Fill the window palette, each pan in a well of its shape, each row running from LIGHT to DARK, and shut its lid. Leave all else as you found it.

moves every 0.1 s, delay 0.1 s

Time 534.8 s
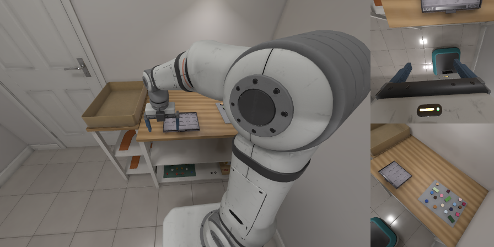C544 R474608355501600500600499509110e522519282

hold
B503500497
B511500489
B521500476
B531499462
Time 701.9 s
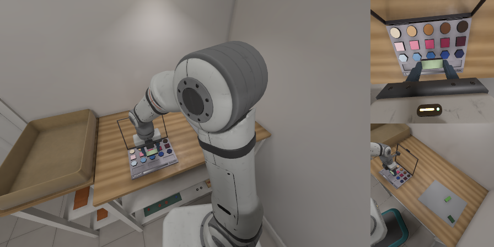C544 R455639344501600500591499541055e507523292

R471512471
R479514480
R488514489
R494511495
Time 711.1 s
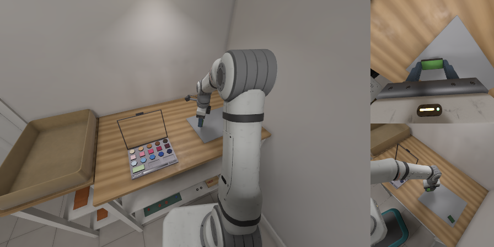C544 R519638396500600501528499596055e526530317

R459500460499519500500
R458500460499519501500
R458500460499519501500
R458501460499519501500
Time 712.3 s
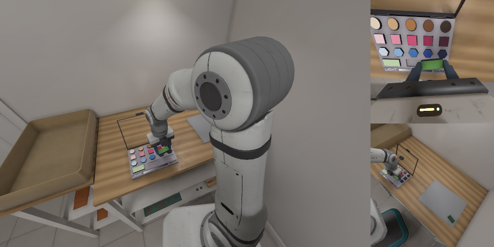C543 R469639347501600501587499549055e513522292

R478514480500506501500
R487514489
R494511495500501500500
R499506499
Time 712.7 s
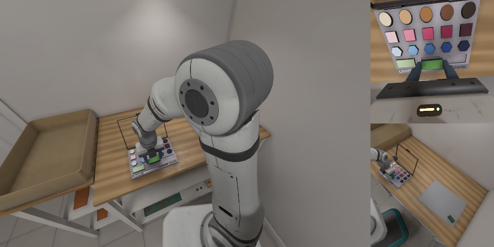C544 R459645339500600501592500540055e508523291

hold
hold
hold
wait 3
R500503499
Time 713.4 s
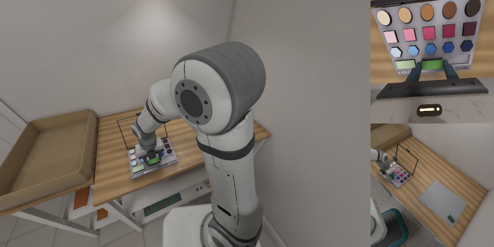C544 R459646338500600500592500540055e507523292

R500505499
R500506499
R500505500
R500505500
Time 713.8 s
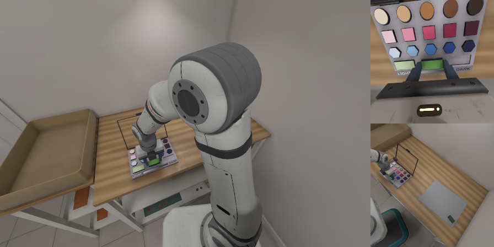C544 R459648338500600500592500540055e506523293

R500505500
R500504500
R500503500
hold
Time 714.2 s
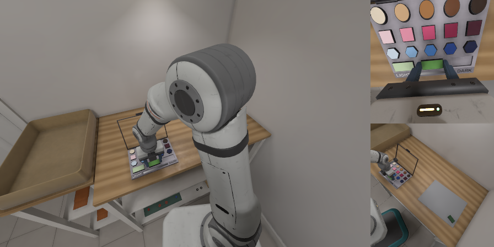C544 R459650338500600500592500540055e505524294

hold
R500501500500500500510
R500501500500500500506
hold
hold
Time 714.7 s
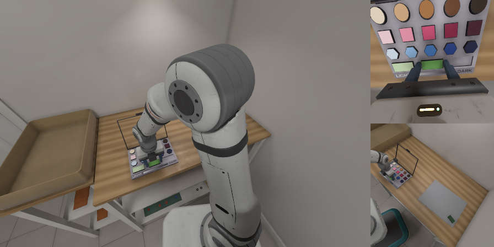C544 R459650338500600501592500540061e505524294

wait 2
R500492500
R502484501
R513476507
R526475515500501500504
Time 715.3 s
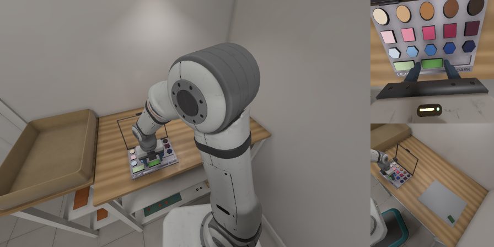C544 R459647338500600500592500540061e506523292

R539480523
R547488528500502500500
R552495530500502500500
R553498531500502500500
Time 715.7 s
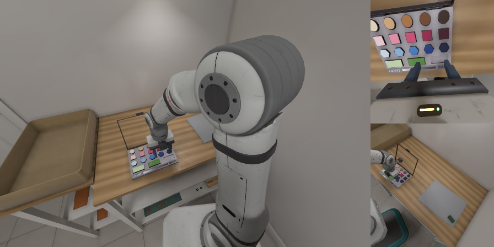C544 R473640346500600500592500538061e516521290

R553499531500503499500
R552499531500503499500
R553500531501503499500
R553500531501503499500
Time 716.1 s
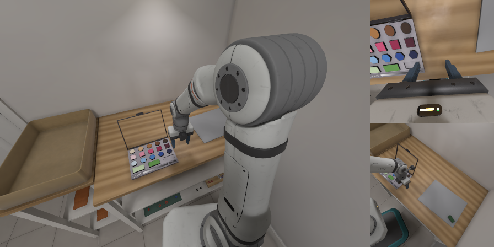C544 R494639358499600499594501535065e521521293

R553500531501503499500
R552500531500503499500
R553500531500503499500
R553500531500504499500
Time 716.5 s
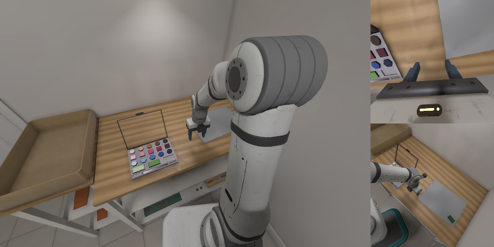C544 R516639371499600500595501531065e526522299

R553500531501504499500
R553500531501503499500
R553501531500503499500
R553501531500503499500
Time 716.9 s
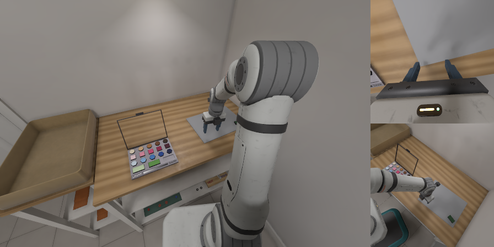C544 R537638383499600500597501526065e533525308

R553500531500503499500
R552500530501503499500
R552501531
R552502530500502500500
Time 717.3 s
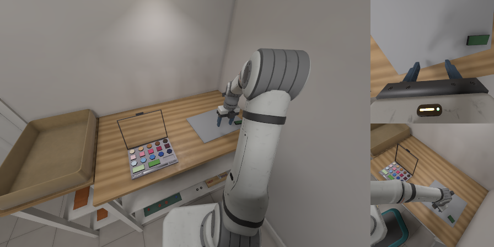C544 R558638395500600500598500522065e542531318

R550504529500502500500
R547507527500502499500
R538511522
R528514516501501499500
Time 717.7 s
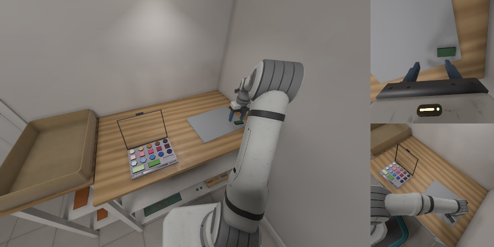C544 R579640407499600499598501519065e552540329

R515514509
R507511504
R502506502
R501502500500500500500
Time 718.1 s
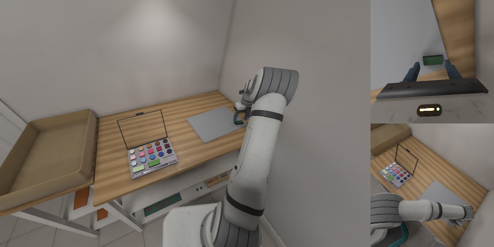C544 R586645411500600500598500518065e556545334

hold
hold
hold
R499504500
R499509500
